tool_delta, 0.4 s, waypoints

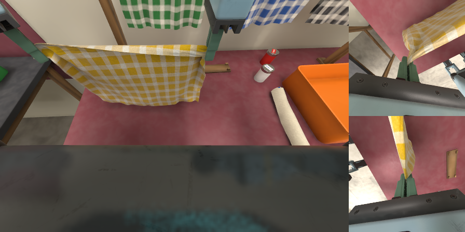R 86 186 267, 0 100 -1, -1 1 100, 3. L -330 186 259, 0 100 0, 71 0 -70, 2. Base. Head 0 63. Camera 1275, 0 89 45, 100 0 0

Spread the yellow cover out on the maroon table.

R500500499499500500501 L499500499500500500501
